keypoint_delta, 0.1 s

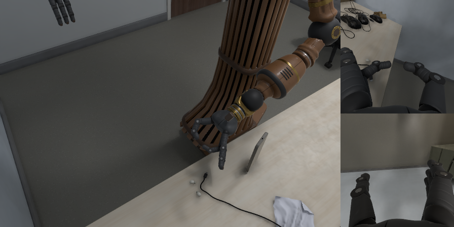R -413 484 956, 0 100 0, 54 0 -84, 126, tips 0 -75 145, 23 74 147, 0 74 147, -23 74 147. L 94 714 513, -78 34 -53, -62 -29 73, 24, tips 0 22 129, 23 -99 133, 0 -20 131, -23 -103 129. Camera 849, 0 74 67, 100 0 0

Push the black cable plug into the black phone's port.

R500500500 L498492482504530520495524523t500500500i500496497m500500500r500500500
